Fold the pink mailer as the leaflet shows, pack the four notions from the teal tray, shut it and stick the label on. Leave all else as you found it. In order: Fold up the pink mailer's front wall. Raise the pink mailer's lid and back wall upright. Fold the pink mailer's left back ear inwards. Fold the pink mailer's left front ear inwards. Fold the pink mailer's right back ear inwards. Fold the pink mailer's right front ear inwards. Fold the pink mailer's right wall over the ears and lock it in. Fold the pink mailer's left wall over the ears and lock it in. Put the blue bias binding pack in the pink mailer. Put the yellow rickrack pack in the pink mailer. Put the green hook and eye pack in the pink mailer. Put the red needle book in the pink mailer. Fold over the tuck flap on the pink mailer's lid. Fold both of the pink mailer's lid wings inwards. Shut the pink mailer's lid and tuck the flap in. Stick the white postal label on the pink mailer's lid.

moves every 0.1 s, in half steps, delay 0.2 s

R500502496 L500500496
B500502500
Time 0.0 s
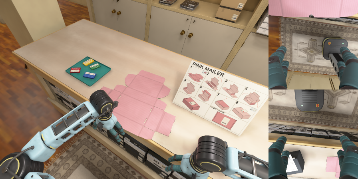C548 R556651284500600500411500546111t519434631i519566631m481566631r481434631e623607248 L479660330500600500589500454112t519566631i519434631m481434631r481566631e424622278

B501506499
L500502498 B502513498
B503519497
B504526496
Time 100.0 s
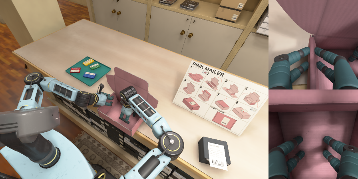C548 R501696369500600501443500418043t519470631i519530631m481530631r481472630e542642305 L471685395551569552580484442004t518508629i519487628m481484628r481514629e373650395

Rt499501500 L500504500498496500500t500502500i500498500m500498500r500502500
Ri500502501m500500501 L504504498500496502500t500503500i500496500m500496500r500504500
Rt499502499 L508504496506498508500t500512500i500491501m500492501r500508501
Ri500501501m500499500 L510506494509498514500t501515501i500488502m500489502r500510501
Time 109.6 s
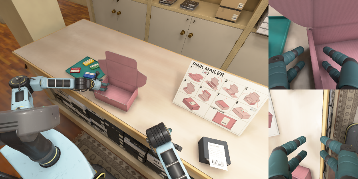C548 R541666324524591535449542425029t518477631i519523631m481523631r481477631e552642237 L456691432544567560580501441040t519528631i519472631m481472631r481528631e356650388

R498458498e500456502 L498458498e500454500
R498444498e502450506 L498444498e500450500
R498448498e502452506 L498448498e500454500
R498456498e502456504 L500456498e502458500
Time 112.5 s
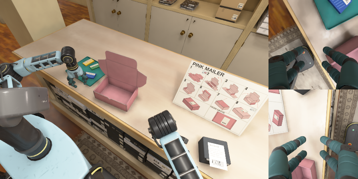C548 R541648324524591535449542425029t518477631i519523631m481523631r481477631e552623237 L421666412499600504585499553040t519528631i519472631m481472631r481528631e350627384

hold
hold
hold
B504503500
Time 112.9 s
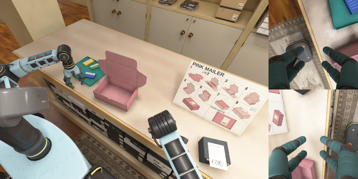C548 R541648324524591535449542425029t518477631i519523631m481523631r481477631e552623237 L419666411500600499581500558040t519528631i519472631m481472631r481528631e349627384

B512510500
B524519500
B535527500
B543533500
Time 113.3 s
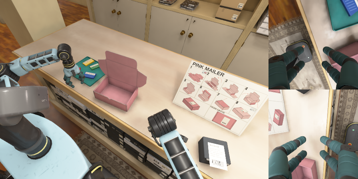C548 R541647329524590535449543426029t518477631i519523631m481523631r481477631e552623243 L419665415500600500581500558040t519528631i519472631m481472631r481528631e349627390

B545536500
B544535500
B539531500
B531525500
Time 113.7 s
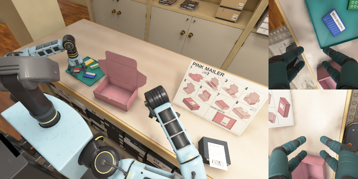C548 R539648355524591534449542425029t518477631i519523631m481523631r481477631e550623267 L417666442500600499581501558040t519528631i519472631m481472631r481528631e348627414

B520516500
B509507500
L500496490502500500500
hold
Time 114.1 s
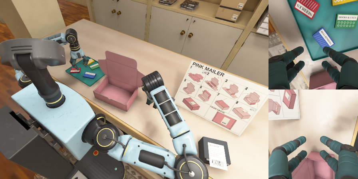C548 R538648368524591534449542425029t518477631i519523631m481523631r481477631e549624279 L416666454500600499581501558040t519528631i519472631m481472631r481528631e346627426

hold
hold
L500506506
hold
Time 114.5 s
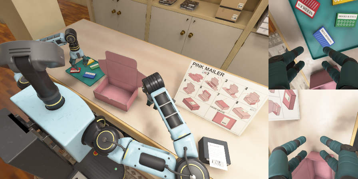C548 R538648366524591535449542425029t518477631i519523631m481523631r481477631e549623279 L416666453500600500581500558040t519528631i519472631m481472631r481528631e347627426

hold
hold
L508514508500474500500t500512500i500488500m500487500r500512500
L515526521500448500500t500513500i500487500m500486500r500513500
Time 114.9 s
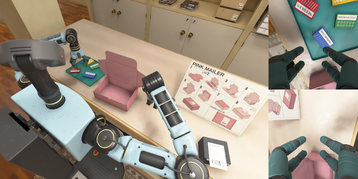C548 R538648366524591535449542425029t518477631i519523631m481523631r481477631e549623279 L416666453500600500581500558040t519528631i519472631m481472631r481528631e347627426

L523528533500430500500i500488500
L527524535502426500500
L529538537502426500500m500498500r500503500
L527556535502430500500
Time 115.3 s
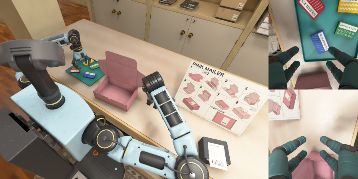C548 R538648367524591535449542425029t518477631i519523631m481523631r481477631e549623279 L420670458500600499555501583065t519541631i519460631m481459631r481540631e351628429

L517550525502452500500
L510528512502476498500
L502508502
hold
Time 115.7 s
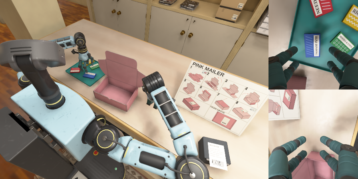C548 R538648367524591535449542425029t518477631i519523631m481523631r481477631e549623279 L424678464500600500526500597066t519541631i519459631m481459631r481541631e355630431

hold
L498528492
L498554488
L498568488
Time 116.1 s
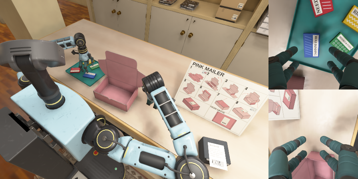C548 R538648366524591535449542425029t518477631i519523631m481523631r481477631e549623279 L424679463500600500525500597066t519541631i519459631m481459631r481541631e354630431

L498562490500502500500
L498552494
L498544496
L500536498
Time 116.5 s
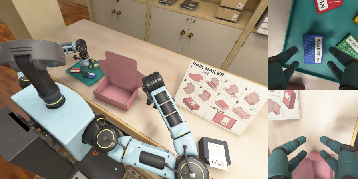C548 R538648367524591535449542425029t518477631i519523631m481523631r481477631e549623279 L424690462500600500526500597066t519541631i519459631m481459631r481541631e354633431

L500528498
L500518498
hold
hold
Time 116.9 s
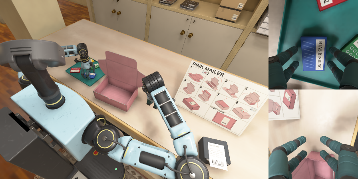C548 R538648367524591535449542425029t518477631i519523631m481523631r481477631e549623279 L424695462500600500526500596066t519541631i519459631m481459631r481541631e354635431

Lt500494501i500506500m500506501r500494500
Li500511500m500511500r500489500
Lm500505500
Lt500495500i500505500m500505500r500495500
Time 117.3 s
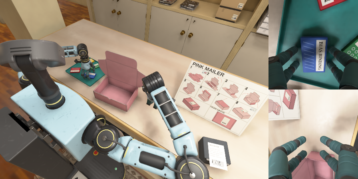C548 R538648366524591535449542425029t518477631i519523631m481523631r481477631e549623279 L424695462500600500526500596058t519537631i519463631m481463631r481537631e354635431

Lt500498500i500501500m500501500r500499500
Lt500496499i500507499m500508499r500493499
Lt500492498i500515497m500514497r500486497
Lt500489498i500519496m500519496r500481496
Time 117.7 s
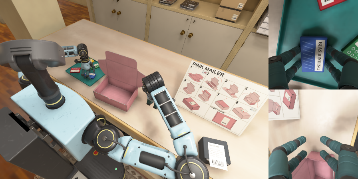C548 R538648367524591535449542425029t518477631i519523631m481523631r481477631e549623279 L424695462500600500526500596050t519533631i519467631m481467631r481533631e354635431

Lm500517497
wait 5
L498474498
L498442494
L497404474500502500500e490470498
L496386446
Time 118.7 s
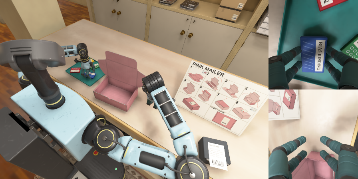C548 R538648367524591535449542425029t518477631i519523631m481523631r481477631e549623279 L424691461500600500526500596049t519533631i519468631m481468631r481533631e353634430

L495394408500504500500
L498418378500506502500
L515454360498508502500
L537482361498510502500
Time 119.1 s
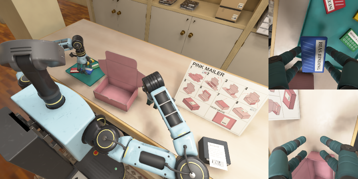C548 R538648366524591535449542425029t518477631i519523631m481523631r481477631e549623279 L423673448501600501528499596049t519533631i519468631m481468631r481533631e350629428

L575498371498510500500
L604502382498510500500e618486556
L620504390498510500500
L626502396498510500500
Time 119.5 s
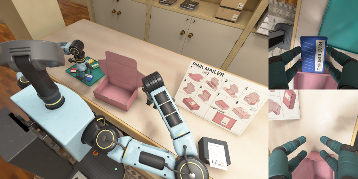C548 R538648366524591534449542425029t518477631i519523631m481523631r481477631e549623279 L435670425500600501534499594049t519533631i519468631m481468631r481533631e360628434

L635502417498510500500
L646502437498510498500
L654504457498508498500
L653506469498508498500
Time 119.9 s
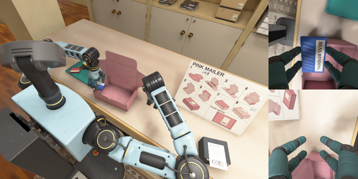C548 R538648366524591534449542425029t518477631i519523631m481523631r481477631e549624280 L458670410499600501540500592049t519533631i519468631m481468631r481533631e389625440

L643514475498508498500
L625522478500508496500
L583520485
L538514491
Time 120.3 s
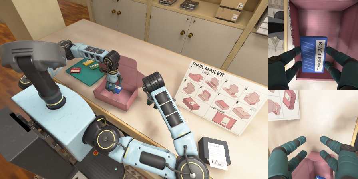C548 R539648366524591534449542425029t518477631i519523631m481523631r481477631e549624280 L484672406498600500544501590049t519533631i519468631m481468631r481533631e415625435

hold
hold
hold
hold
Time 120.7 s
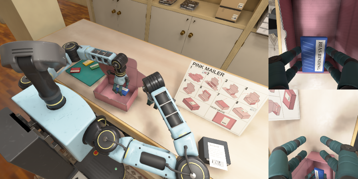C548 R538648366524591535449542425029t518477631i519523631m481523631r481477631e549624280 L489673405500600500545500589049t519533631i519468631m481468631r481533631e419626433

hold
L498538500
L498574502
L498592504
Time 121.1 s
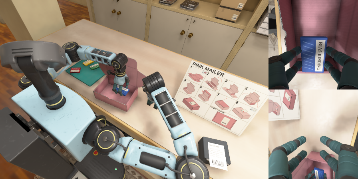C548 R539648366524591535449542425029t518477631i519523631m481523631r481477631e549624279 L490675405500600500545500589049t519533631i519468631m481468631r481533631e419626433

L498586502
L496570500
L496554500
L498538500
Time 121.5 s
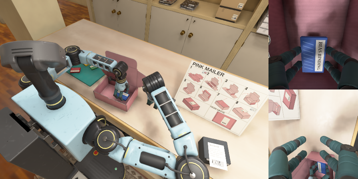C548 R539648366524591535449542425029t518477631i519523631m481523631r481477631e549624279 L490690405500600500545500589049t519533631i519468631m481468631r481533631e418633433

L498526500t500493499i500513498m500512498r500487498
L498516500t500498500i500504500m500504500r500496500
Lt500501500i500499500m500499500r500501500
Lt500503500i500497500m500497500r500503500
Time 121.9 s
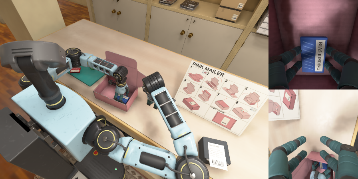C548 R539648366524591535449542425029t518477631i519523631m481523631r481477631e549624279 L490695405500600500545500589050t519533631i519468631m481467631r481533631e418636433

Lt500505500i500495500m500495500r500505500
Lt500507500i500492500m500493500r500507500
Lt500505500i500494500m500495500
Lt500502500r500503500
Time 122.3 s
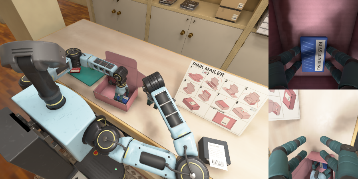C548 R539648366524591535449542425029t518477631i519523631m481523631r481477631e549624279 L490695405500600500545500589060t519539631i519463631m481462631r481538631e418636433

Li500499500
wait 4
L496500500
hold
hold
L496502500
hold
hold
L496456500
L496412500
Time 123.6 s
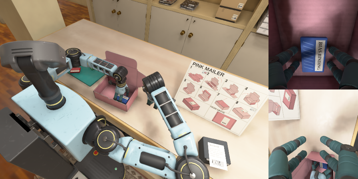C548 R539648366524591535449542425029t518477631i519523631m481523631r481477631e549624279 L489695405500600500545500589065t519541631i519459631m481460631r481541631e418636433

L498390500
L490400502500498500500t499499500i500501500m500501500r500499500
L454418512500488500500t499495500i500507500m500507500r500494500
L409436529500476500500t500499500i500501500m500501500r500499500
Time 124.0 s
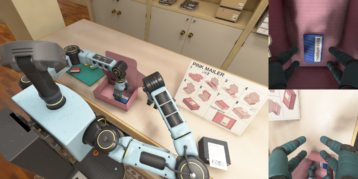C548 R539648366524591535449542425029t518477631i519523631m481523631r481477631e549624279 L489681406501600500545499589065t519541631i519459631m481460631r481541631e418629434

L368460541500464500500
L348482549500458502500t500501500i500498500r500501500e353490531
L342496552498456502500e339494516
L342502556498456504500
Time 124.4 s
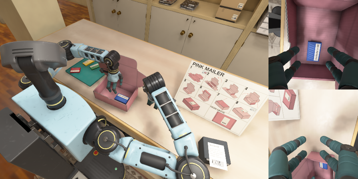C548 R539648366524591535449542425029t518477631i519523631m481523631r481477631e549624279 L474670411502600501531499595061t519539631i519461631m481462631r481539631e398625439

L348504567498456504500
L353504577500454504500
L369504595500454502500
L384504614500454502500
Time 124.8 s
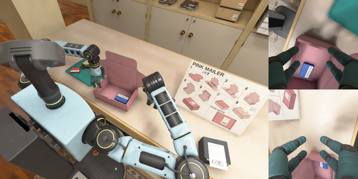C548 R538648366524591535449542425029t518477631i519523631m481523631r481477631e549623279 L446670422501600500504500600062t518539631i519461631m481461631r481539631e368626437

L405504633500456502500
L423504645500456504500
L440504654500454502500
L452504658502454502500
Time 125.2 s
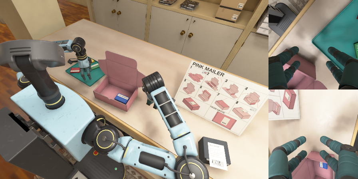C548 R538647366524591535449542425029t518477631i519523631m481523631r481477631e549623279 L427670442501600500477501597062t518539631i519461631m481461631r481539631e352628429

L458502661502454502500
L464502661504456502500e545492524
L468506657504456502500
L473512651504458502500
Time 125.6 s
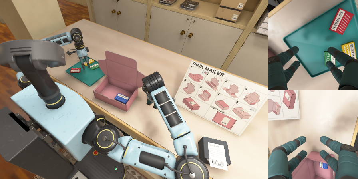C548 R538648367524591535449542425029t518477631i519523631m481523631r481477631e549623279 L419670470501600498451502587062t518539631i519461631m481461631r481539631e356628432

L475534635504462502500
L478552615504468500500
L483548573504478502500
L491528534
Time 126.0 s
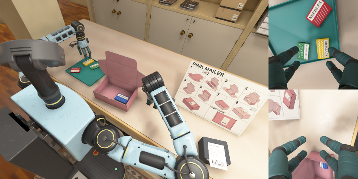C548 R538648367524591535449542425029t518477631i519523631m481523631r481477631e549623279 L414673497501600498432502573062t518539631i519461631m481461631r481539631e369628438

hold
hold
hold
hold
